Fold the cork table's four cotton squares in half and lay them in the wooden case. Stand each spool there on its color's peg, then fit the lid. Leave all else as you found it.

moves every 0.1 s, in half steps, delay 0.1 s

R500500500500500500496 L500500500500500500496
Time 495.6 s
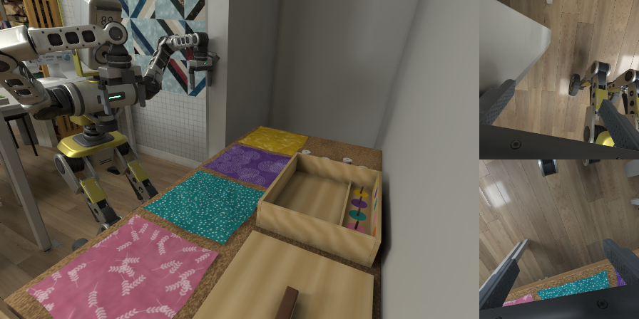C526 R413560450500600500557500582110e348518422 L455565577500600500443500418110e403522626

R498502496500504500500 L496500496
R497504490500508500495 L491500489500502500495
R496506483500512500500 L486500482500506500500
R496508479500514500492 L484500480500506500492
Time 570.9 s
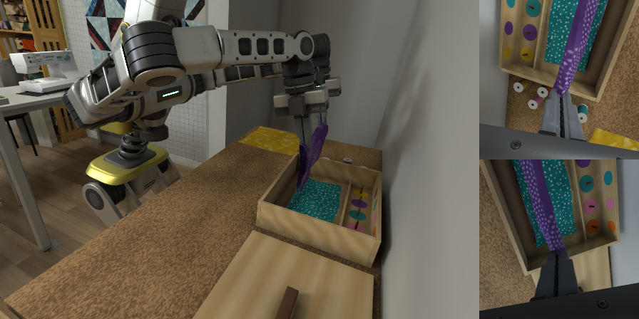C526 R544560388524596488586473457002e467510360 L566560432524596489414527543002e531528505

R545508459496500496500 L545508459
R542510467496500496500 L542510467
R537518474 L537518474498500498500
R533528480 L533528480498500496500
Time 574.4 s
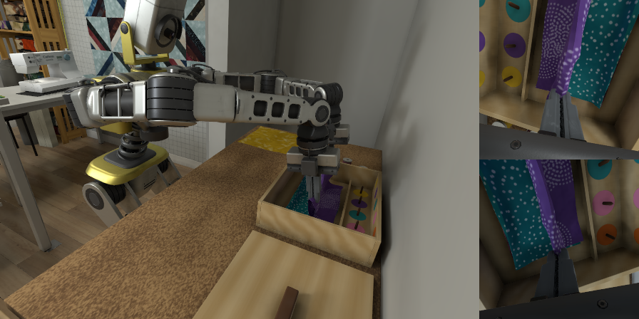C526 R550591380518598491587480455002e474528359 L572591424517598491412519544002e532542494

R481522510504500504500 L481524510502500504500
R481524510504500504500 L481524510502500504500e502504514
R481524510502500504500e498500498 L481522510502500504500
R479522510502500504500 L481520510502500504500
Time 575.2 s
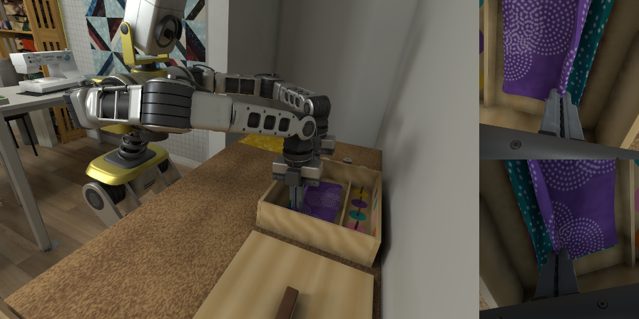C526 R541601385512599494588487455002e472530356 L564601428511599494411513545002e533546499

R483516508502500502500 L483516508502500502500
R485514506502500502500 L485514508502500502500
R489512507 L489512507
R493508505 L491510505500500502500
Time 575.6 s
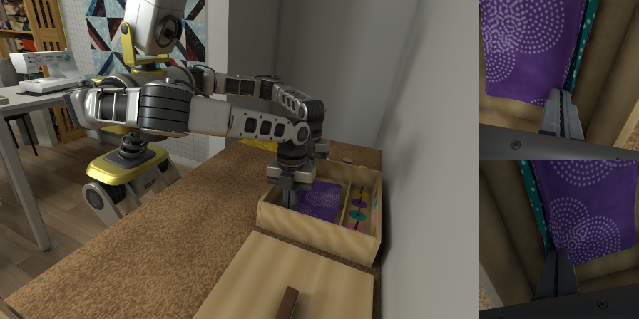C526 R538605386510599495589489455002e472531355 L560604430510599495411511545002e533548501

R496504504500500502500
hold
hold
hold
R500498500502500500516 L500500500502500502516
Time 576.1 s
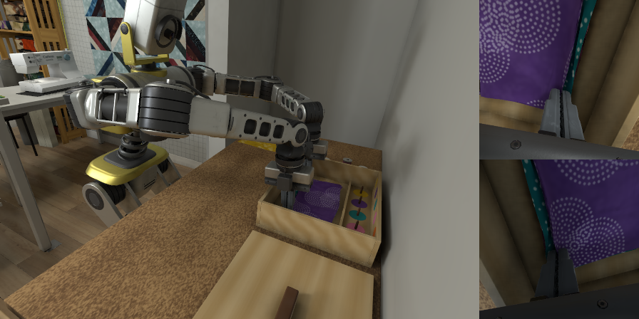C526 R537605387509599495589490455002e472532355 L559605431509599495411510545002e533549502

R498498500502500502500
R496500500502500504500 L498500502502500504500
R494500503502500504500 L494500503502500504500
R491500505504500504500 L490500503504500504500
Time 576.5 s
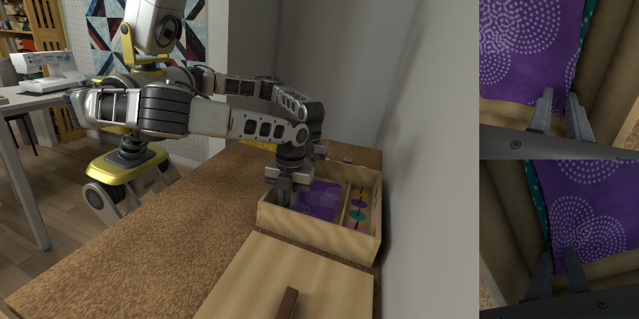C526 R537605387508600496589491455018e472532355 L559605431507600496411508545018e533549501

R489500505504500504500 L487500505504500504500
R487500505503500506500 L489498507503500506500
R487498507503500508500 L489498507503500506500
R489498507503500506500 L489498505503500506500
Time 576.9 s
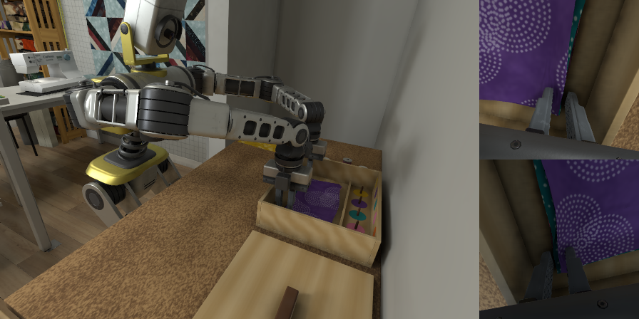C526 R535605388504600498589496455018e471532354 L557605432504600499411504545018e533549501

R489498505502500504500 L489498505
R492494503 L491494505502500502500
R496490504 L494490503
R498484502 L498484500
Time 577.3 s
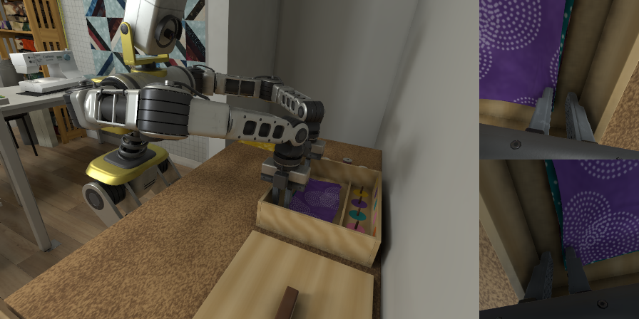C526 R532604389500600500589499455018e471532354 L555604433500600500411500545018e533549502

R500478500 L500480500
R500466500 L500468500
R502456498 L502458500
R502446498e498488500 L502446498e500468498
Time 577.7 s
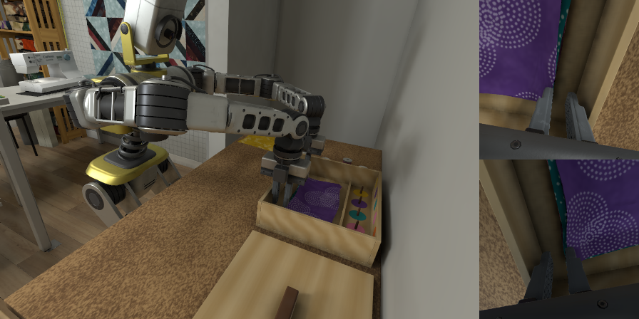C526 R532599389501600500589499455018e471529354 L554600433500600500411500545018e533547502

R502440498e494472503 L502440498
R500444498e493466505 L500442498
R500452500e495474506 L500452500
R500474500e498488502 L500472500
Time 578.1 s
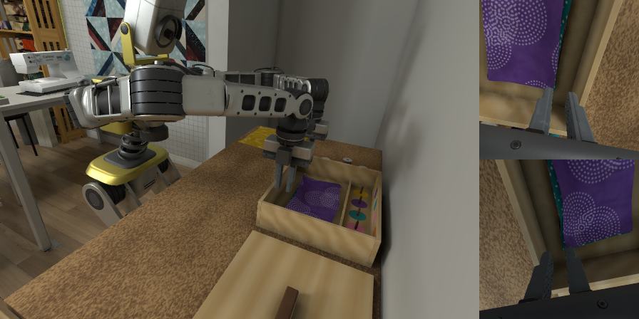C526 R532587389501600500589499455018e469524355 L555587433500600500411500545018e533540501

R500492500e500494502
hold
hold
R501500508502504500500 L509500505500506500500
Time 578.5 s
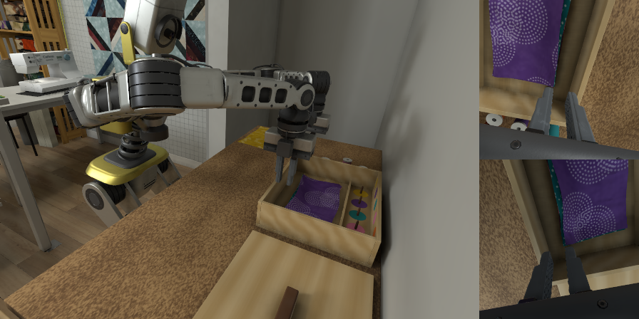C526 R532584389500600500589499455018e469522355 L555584433500600500411500545018e533538501

R502500518502510500504 L519500510500510500504
R505500529500514502500 L526502515500514500500
R506500535500518502504 L532502518498518502504
R507500541500522500500 L538500520498522502500
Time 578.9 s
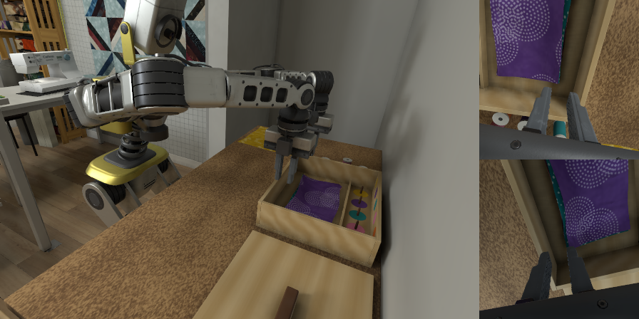C526 R533584392500600500586500449022e470522357 L558584434500600500414500551022e533539501

R509500547500526500505 L542500523500526500505
R510500555500528500500 L547500526500528498500
R511500560500530500505 L551500526500530498505
R511500562500530500500 L552500524500532500500
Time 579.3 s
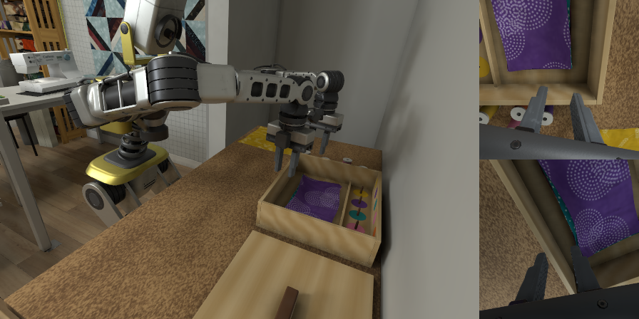C526 R535584403500600500575501434031e475521364 L567584439500600500425500566031e533539502

R513500562500530500503 L548500522500532500504
R513500562500530500500 L544500521500530500500
R514500558500528500503 L540500519500526498500
R512500550500524500500 L534500516500524498500
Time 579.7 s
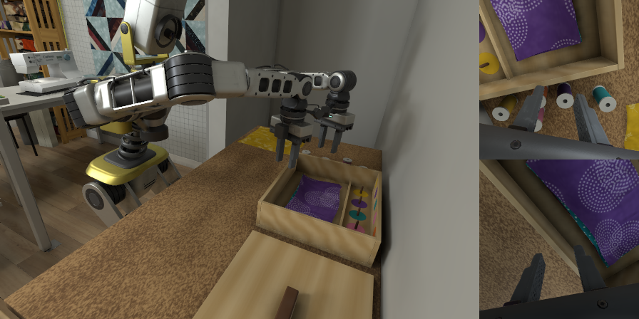C526 R537584416499600500558501419039e480521374 L578584445499600500442500582040e533539500

R511500542500520500500 L529500511500520500504
R508500533500514498500 L523500509500516500500
R507500525500512498500 L517500508500512498500
R504500515
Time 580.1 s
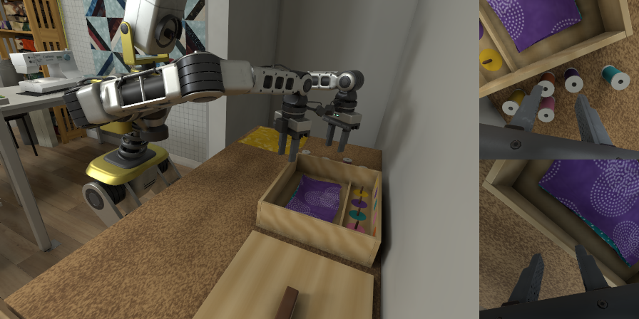C526 R540584425500600500545500411042e483522382 L584584447499600500455500589044e533539497

R501500506500502500503 L502500500500502500500
hold
R500500498 L500500500
hold
